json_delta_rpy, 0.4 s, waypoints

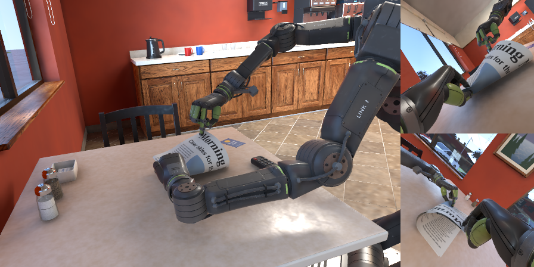R 513 229 98, 15 44 -89, 27 84 46, 0, tips 21 45 80, 17 48 125, 6 44 75, -10 40 66, -22 39 60. L 519 401 28, 55 -53 -64, -47 44 -77, 0, tips 16 -41 123, 16 -55 124, 7 -45 63, -10 -43 56, -22 -41 51. Camera 108 993 393, 45 -83 -33, -89 -45 -6

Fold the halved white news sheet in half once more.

{"right": {"position": {"x": -7.9, "y": -4.4, "z": -21.2}, "rotation": {"roll": 0.1, "pitch": 0.0, "yaw": 0.0}, "thumb": {"thumb_x": 0.1, "thumb_y": 0.2, "thumb_z": 0.8}, "index": {"index_x": -0.2, "index_y": -0.1, "index_z": 0.2}, "middle": {"middle_x": -0.1, "middle_y": -0.6, "middle_z": -0.5}, "ring": {"ring_x": 0.0, "ring_y": 0.0, "ring_z": -0.1}, "little": {"little_x": 0.0, "little_y": 0.0, "little_z": -0.1}}, "left": {"position": {"x": 0.1, "y": -0.1, "z": 0.1}, "thumb": {"thumb_x": 1.5, "thumb_y": -15.3, "thumb_z": -6.1}, "index": {"index_x": 2.8, "index_y": 16.1, "index_z": -7.0}, "middle": {"middle_x": 0.0, "middle_y": -0.1, "middle_z": 0.0}, "ring": {"ring_x": -0.1, "ring_y": -0.3, "ring_z": -0.2}, "little": {"little_x": 0.4, "little_y": 0.0, "little_z": 0.0}}}
